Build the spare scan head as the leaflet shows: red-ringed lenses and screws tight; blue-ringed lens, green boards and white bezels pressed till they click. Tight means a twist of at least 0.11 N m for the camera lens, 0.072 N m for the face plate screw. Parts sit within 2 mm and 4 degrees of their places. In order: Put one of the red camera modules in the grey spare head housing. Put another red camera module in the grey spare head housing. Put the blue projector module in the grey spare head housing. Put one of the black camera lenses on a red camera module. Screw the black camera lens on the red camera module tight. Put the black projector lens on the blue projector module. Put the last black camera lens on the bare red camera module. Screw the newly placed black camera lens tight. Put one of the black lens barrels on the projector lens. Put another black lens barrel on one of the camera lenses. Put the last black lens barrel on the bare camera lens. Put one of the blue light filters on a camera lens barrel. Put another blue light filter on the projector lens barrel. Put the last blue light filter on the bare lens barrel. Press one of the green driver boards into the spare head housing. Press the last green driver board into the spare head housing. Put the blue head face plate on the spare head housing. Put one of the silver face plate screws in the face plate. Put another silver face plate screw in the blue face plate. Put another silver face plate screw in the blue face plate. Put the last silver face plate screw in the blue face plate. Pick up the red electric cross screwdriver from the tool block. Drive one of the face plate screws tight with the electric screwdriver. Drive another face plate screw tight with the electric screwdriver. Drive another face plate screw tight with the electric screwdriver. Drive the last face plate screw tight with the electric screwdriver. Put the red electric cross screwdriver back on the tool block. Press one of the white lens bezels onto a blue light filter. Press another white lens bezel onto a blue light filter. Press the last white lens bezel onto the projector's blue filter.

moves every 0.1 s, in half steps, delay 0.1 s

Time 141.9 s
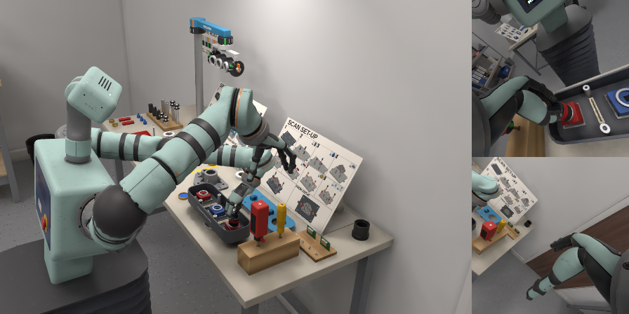C527 R520622468500600501587500550081t513490603i518589604m503590605e451609409 L500709555492598517562492578019t513476604i518446605m504442605e449659568

L488488511481498491500t501494498i500502499
L484492518474498489500t501496499
L485492516474498489500i499502499
L487494512478498491500t501493498i499504499m500504499e483516553
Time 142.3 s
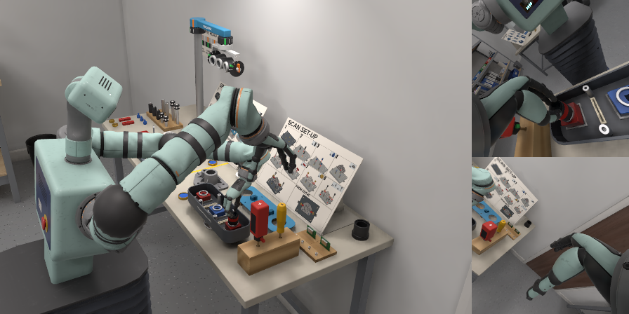C527 R520622468500600501587500550081t513490603i518589604m503590605e451609409 L499707557499600503561498579016t513473603i518447604m504443604e446663585

L491496508485498492500t499505501i500497501m500500501e487510533
L496496504490498495500t499506502e494508514
Lt499507502
L496498501
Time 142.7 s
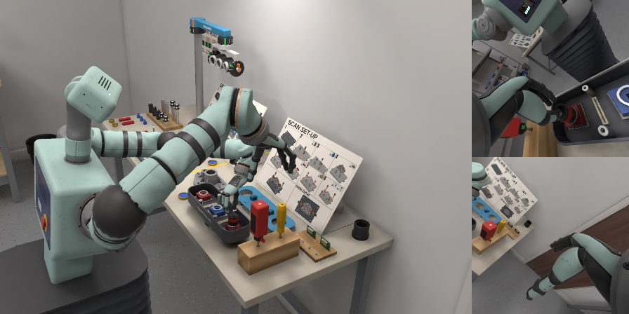C527 R520622467500600501587500550081t513490603i518589604m503590605e451609409 L498707558504600493560503580018t513476604i518445605m503444605e443666594

hold
hold
L494480503500494500500t500504500i500496500m500496500
L491464508500486500500t500510500i500490500m500490500
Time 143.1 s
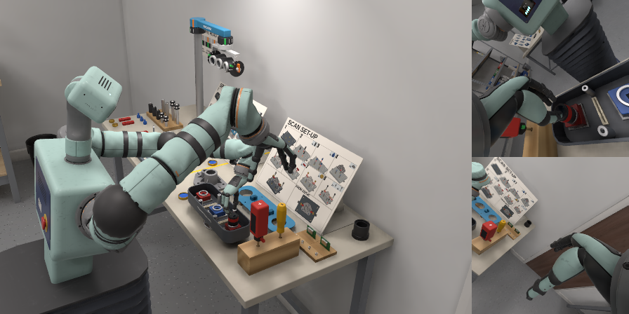C527 R520622468500600501587500550081t513490603i518589604m503590605e451609409 L498706558503600493560504580021t513477604i518444605m503444605e443666594

L473468530500468500500t500515500i500485500m500485500
L452480552501450501500
L437490571501446501500
L428498582499450501500
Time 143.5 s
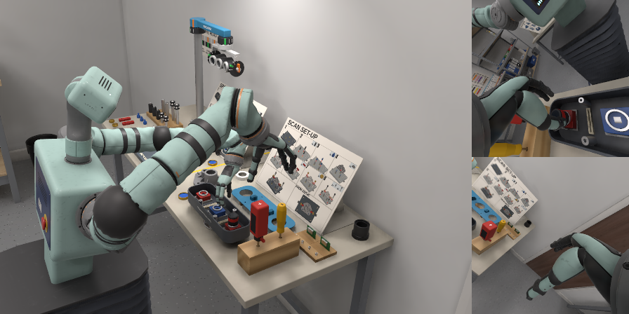C527 R520622467500600501587500550081t513490603i518589604m503590605e451609409 L491701566505600496535502594049t512491604i518430605m503430605e435667610

L428504585499456501500
L428506585500460503500
L427506583498460504500
L428506585498460504500
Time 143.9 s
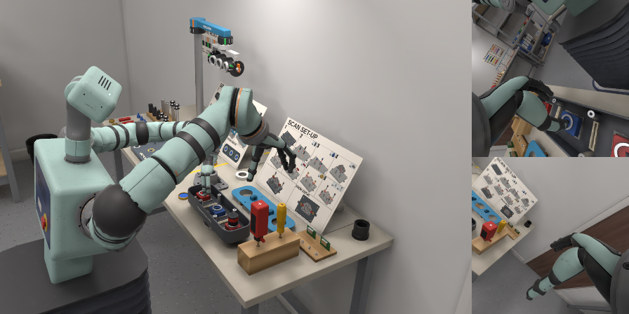C527 R520622468500600501587500550081t513490603i518589604m503590605e451609409 L476702584506600498501502600052t512493604i518429605m503428605e412672630

L428504585500458503500
L428502585501454504500
L430502586501448504500
L432502586500446503500
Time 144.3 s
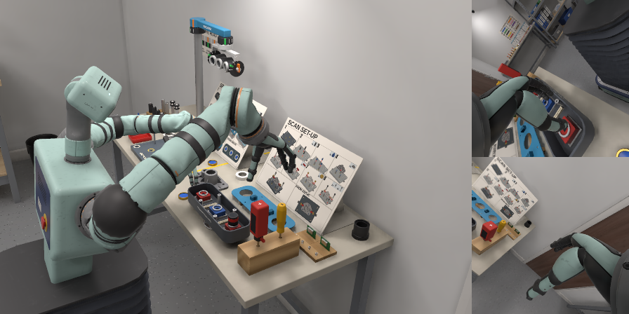C527 R520622468500600501587500550081t513490603i518589604m503590605e451609409 L460703603505600500467502594052t512493604i518429605m503428605e386670641

L432500586500444503500
L435500586500442503500
L438502589498442504500
L441506589500444503500
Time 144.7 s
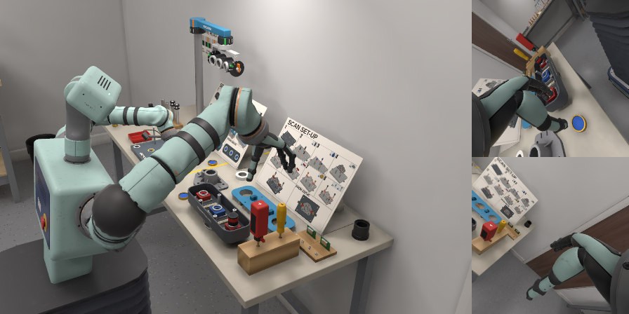C527 R520622468500600501587500550081t513490603i518589604m503590605e451609409 L445704623503600501429502570052t512493604i518429605m503428605e359661642

L442510591500446503500
L444514590499446501500
L447520587499444501500
L451528580500444503500
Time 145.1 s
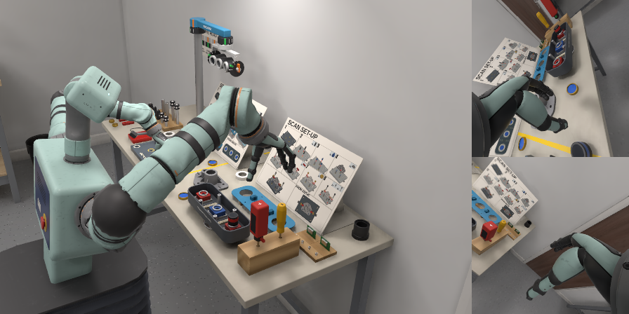C527 R520622468500600501587500550081t513490603i518589604m503590605e451609409 L432707643501600500406501534052t512493604i518429605m503428605e344645637

L462536562501450501500
L474542540500462500500
L485540519500478500500
L494534505
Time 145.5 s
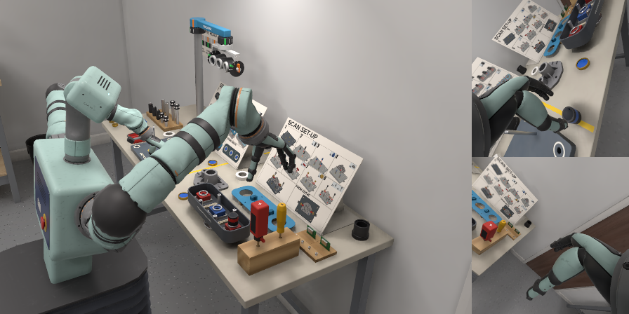C527 R520622468500600501587500550081t513490603i518589604m503590605e451609409 L425716655500600500400500501052t512493604i518429605m503428605e341638634

L499518499
hold
L497498497
hold
L499500499
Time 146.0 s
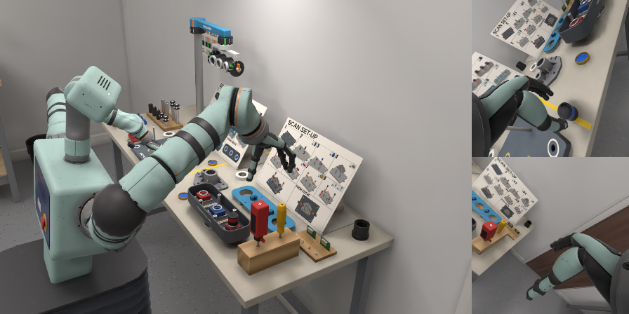C527 R520622468500600501587500550081t513490603i518589604m503590605e451609409 L425720655500600500400500500052t512493604i518429605m503428605e341642635

L501514499
L503530500499500501500
L501538499
L499538499
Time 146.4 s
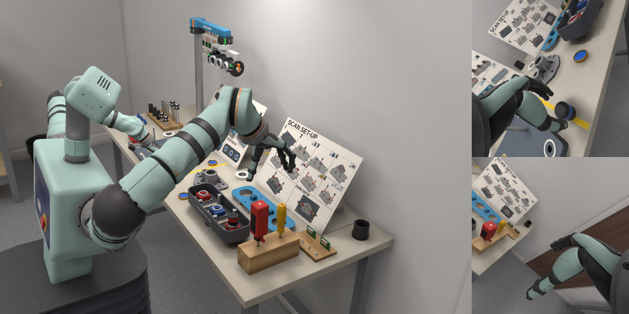C527 R520622468500600501587500550081t513490603i518589604m503590605e451609409 L425724655500600500400500500052t512493604i518429605m503428605e341647636

L499528499
L499516499
L499506499
hold
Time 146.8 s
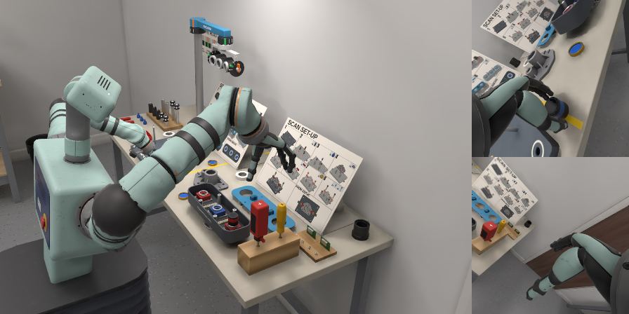C527 R520622468500600501587500550081t513490603i518589604m503590605e451609409 L426731655500600499400500500052t512493604i518429605m503428605e341653637

hold
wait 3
L500496497
hold
hold
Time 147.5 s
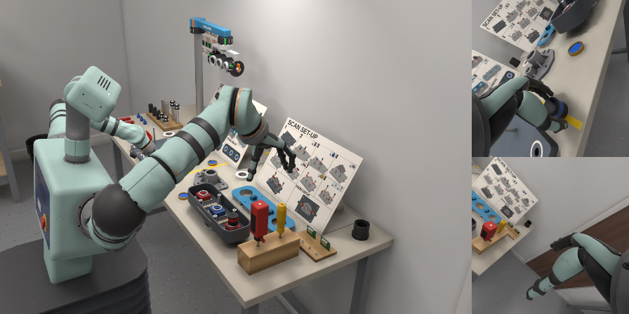C527 R520622468500600501587500550081t513490603i518589604m503590605e451609409 L426731655500600500400500500052t512493604i518429605m503428605e341653637

hold
Lt500494500i500506500m500505500
hold
Li500506500m500505500
Lt500495500i500505500m500505500
Li500505500m500505500
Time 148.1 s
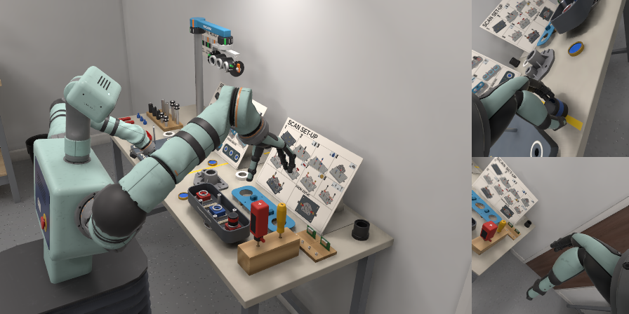C527 R520622468500600501587500550081t513490603i518589604m503590605e451609409 L426731655500600500400500500042t513488604i518434605m504433605e341653637

Lt500496500m500505500
Lt500496500i500504500m500505500
Lt500496500i500504500m500505500
Lt500496500i500504500m500505500
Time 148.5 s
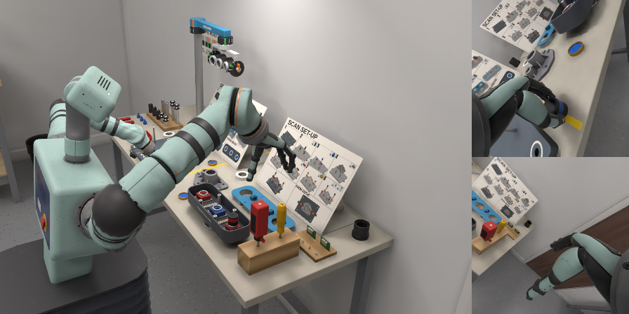C527 R520622468500600501587500550081t513490603i518589604m503590605e451609409 L426731655500600500400500500032t513484604i518439605m504439605e341653637

Lt500501500i500499500m500502500
Lt501489498i500505499m500503499
Lt502478494i499512497m500506498
Lt503470489i499518494m500509496
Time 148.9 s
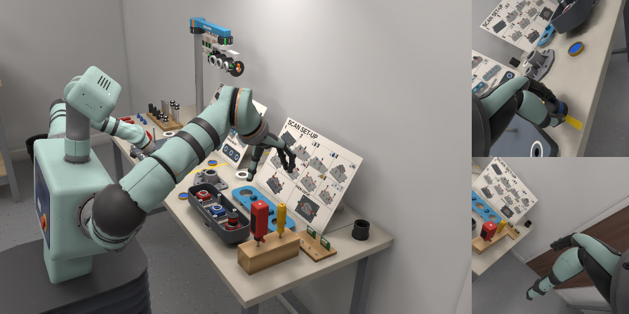C527 R520622468500600501587500550081t513490603i518589604m503590605e451609409 L426731655500600500400500500028t513482604i518441605m503441605e341653637

Lt502472490
Lt502472490i499520494m501511496
hold
hold
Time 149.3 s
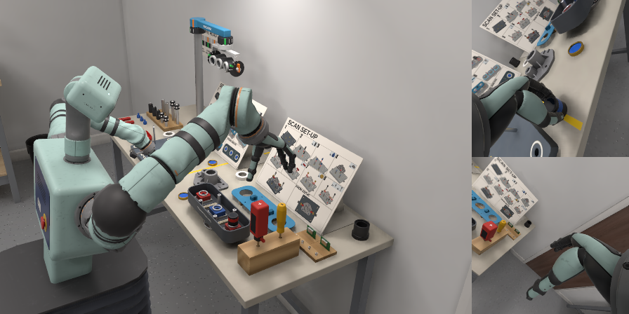C527 R520622468500600501587500550081t513490603i518589604m503590605e451609409 L426731655500600500400500500026t513480604i517442605m503442605e341653637

hold
hold
hold
L499486499
L499462499
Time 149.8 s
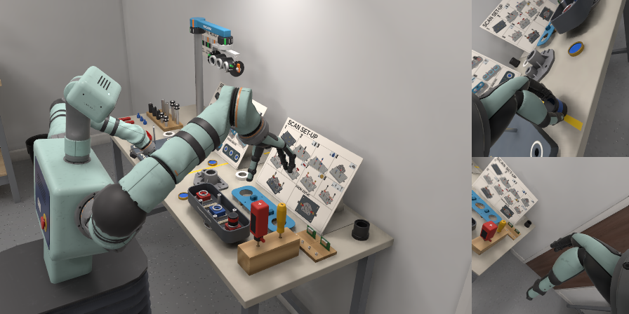C527 R520622468500600501587500550081t513490603i518589604m503590605e451609409 L426731655500600500400500500026t512480604i517442605m503442605e341653637

L506440486
L523426466
L539430445
L554450429
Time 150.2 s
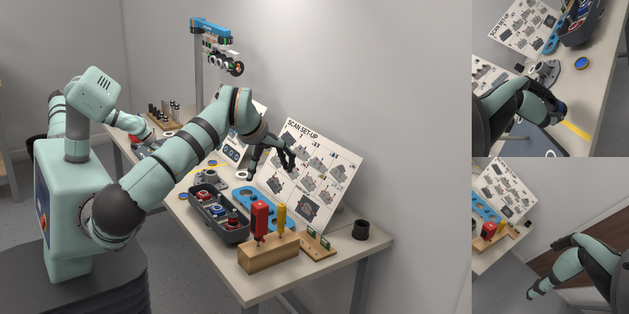C527 R520622468500600501587500550081t513490603i518589604m503590605e451609409 L430718650500600500400500500026t512480604i517442605m503442605e342644636

L562466419
L563476418
L565480417
L565480417
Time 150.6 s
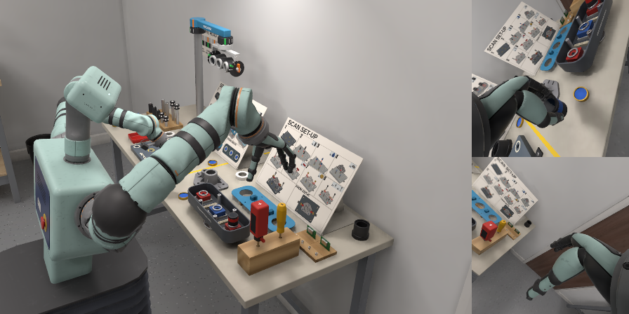C527 R520622468500600501587500550081t513490603i518589604m503590605e451609409 L444711633499600500400499500026t512480604i517442605m503442605e347651639

L565478414
L565476414
L563476415
L562474416
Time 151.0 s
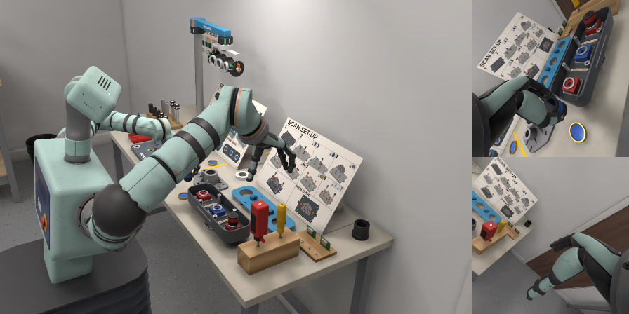C527 R520622468500600501587500550081t513490603i518589604m503590605e451609409 L459707615499600500400499500026t512480604i517442605m503442605e364664643

L562472416
L562474416
L562478416
L563482418
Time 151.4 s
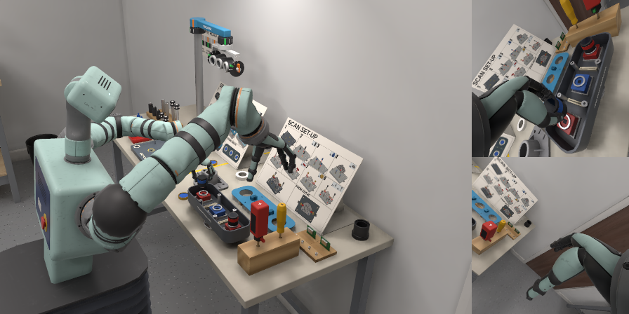C527 R520622468500600501587500550081t513490603i518589604m503590605e451609409 L474702596499600500400499500026t512480604i517442605m504442605e388669641

L556500425
L542526442
L524538464
L508538488
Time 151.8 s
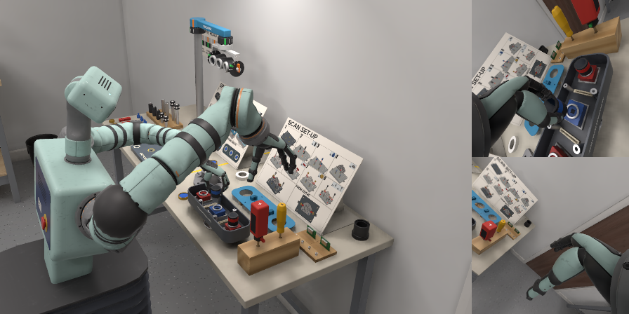C527 R520622467500600501587500550081t513490603i518589604m503590605e451609409 L486705581499600500400499500026t512480604i517442605m504442605e408672633

L497528500
L496512501
hold
hold
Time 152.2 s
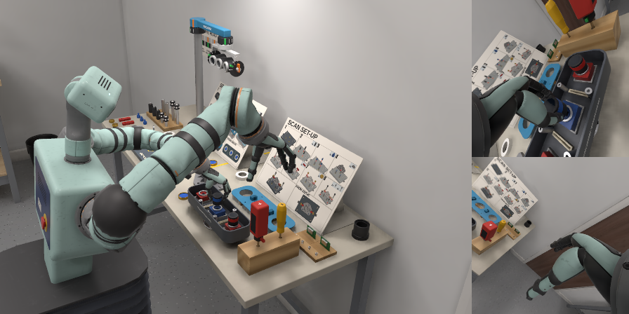C527 R520622468500600501587500550081t513490603i518589604m503590605e451609409 L486711581499600500400499500026t512480604i517442605m504442605e409677631

hold
hold
hold
L497496503
hold
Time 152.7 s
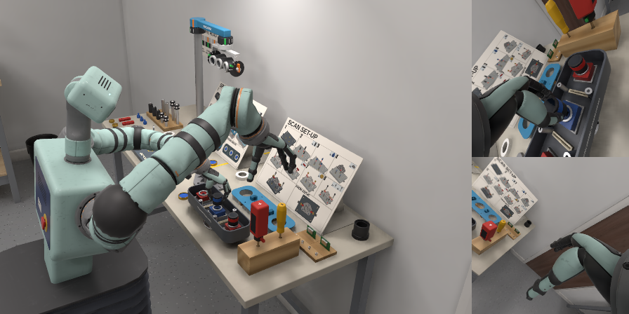C527 R520622468500600501587500550081t513490603i518589604m503590605e451609409 L486711581500600500400500500026t512480604i517442605m504442605e408677631

hold
hold
L496502501t505462482i500525489m500514495
L496506501499500499500t505460480i500527488m500515494
L496506501
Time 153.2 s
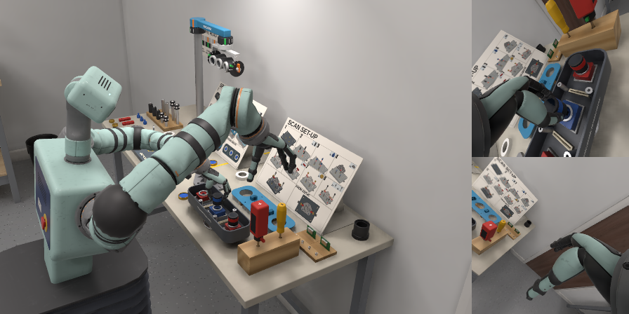C527 R520622468500600501587500550081t513490603i518589604m503590605e451609409 L486711581500600500400500500026t512480604i517442605m503442605e408677631

L496506501497500500500
L496508501
L497508503499500499500
L499508501
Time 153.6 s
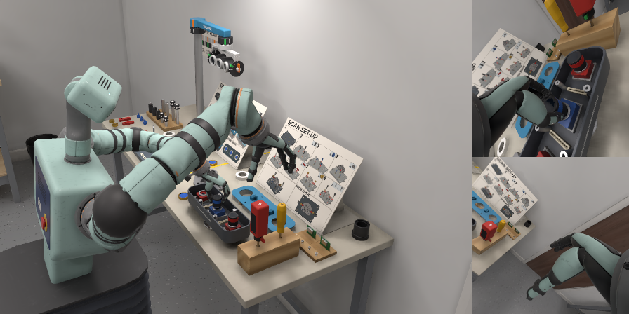C527 R520622468500600501587500550081t513490603i518589604m503590605e451609409 L486713581500600498400500500025t512480604i516442605m502442605e407679631

L497506500
L497508500
L499510501
L497514503
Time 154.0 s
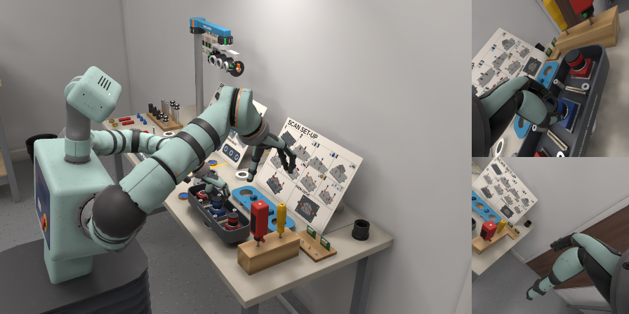C527 R520622467500600501587500550081t513490603i518589604m503590605e451609409 L486715581501600498400501500025t512480604i516442605m502442605e406680631

L496516501
hold
L497510503
L497506503
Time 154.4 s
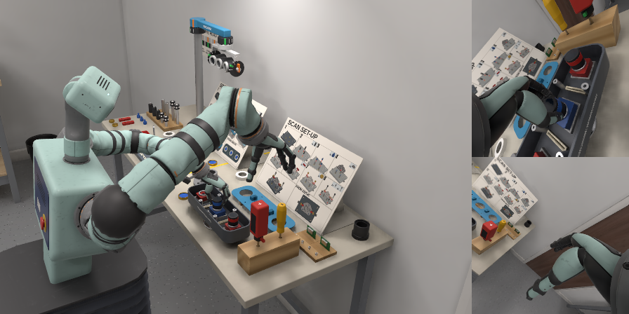C527 R520622467500600501587500550081t513490603i518589604m503590605e451609409 L486715581501600498400501500025t512480604i516442605m502442605e406681631

L497502503
hold
hold
hold
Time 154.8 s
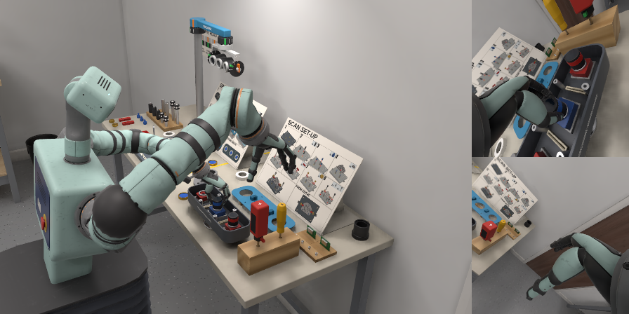C527 R520622467500600501587500550081t513490603i518589604m503590605e451609409 L486715581501600498400501500025t512480604i516442605m502442605e406680631

L499496501
hold
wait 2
L497498500t505463483i500525490m502513495
L496500501t502482495i500512497m501506498
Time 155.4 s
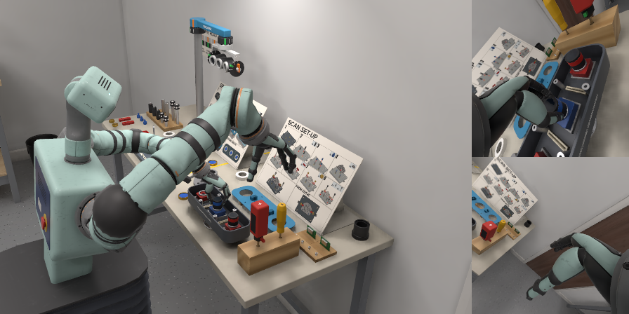C527 R520622468500600501587500550081t513490603i518589604m503590605e451609409 L486715581501600498400501500025t512480604i516442605m502442605e406680631

L496502501t500501500i501500500m499500500
L497504503i503499500m500499500
Lt500501500i501499500m500499500
Lt500501500i500498500m500498500
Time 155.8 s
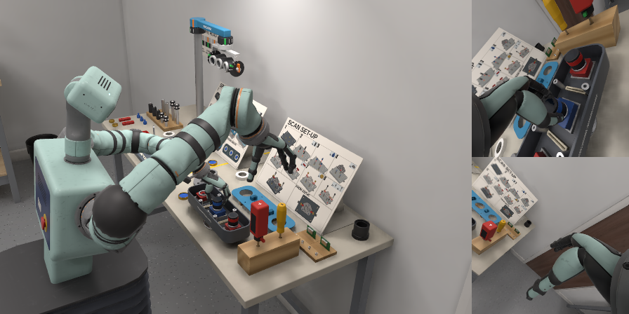C527 R520622467500600501587500550081t513490603i518589604m503590605e451609409 L486715581501600498400501500029t512482604i516440605m501441605e406680631

Lt500503500i500497500m500496500
Lt500510500i500490500m501490500
Lt501513500i501487500m501487500
Lt501510500i501491500m501491500
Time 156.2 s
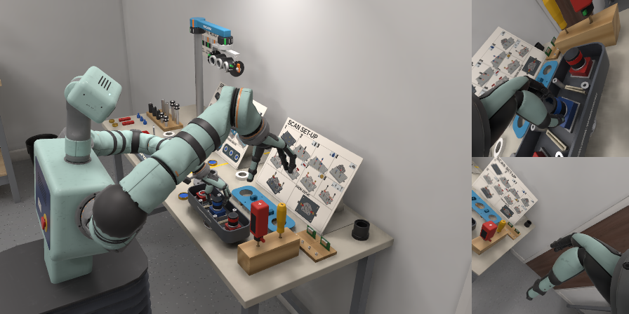C527 R520622468500600501587500550081t513490603i518589604m503590605e451609409 L486716581500600498400500500037t512485604i516436605m502436605e406681631

Lt500505500m501496500
Lt500501500
hold
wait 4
L497486500
